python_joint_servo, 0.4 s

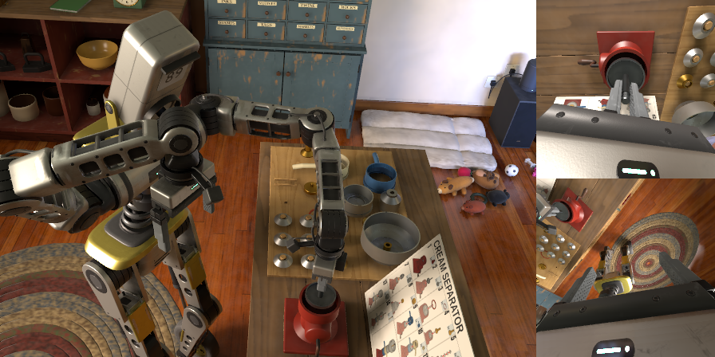R joints 158 35 -121 90 -39 105 -134, 355 -192 1330, 0 0 -100, 0 -100 0, 110. L joints 96 23 -106 80 -82 77 -106, 509 101 975, 0 0 -100, -33 94 0, 14. Torso joints 465. Base. Camera 840 -676 2036, -41 63 -66, 82 57 4
right.servo_j([2.754, 0.619, -2.119, 1.571, -0.674, 1.835, -2.338])
right.gripper.move(0.110)
left.servo_j([1.681, 0.401, -1.857, 1.391, -1.425, 1.352, -1.848])
left.gripper.move(0.014)
torso.move(0.465)
base.move(0.000, 0.000, 0.000)

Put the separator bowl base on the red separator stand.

right.servo_j([2.754, 0.620, -2.119, 1.571, -0.674, 1.835, -2.338])
left.servo_j([1.677, 0.402, -1.859, 1.392, -1.430, 1.348, -1.847])
left.gripper.move(0.009)
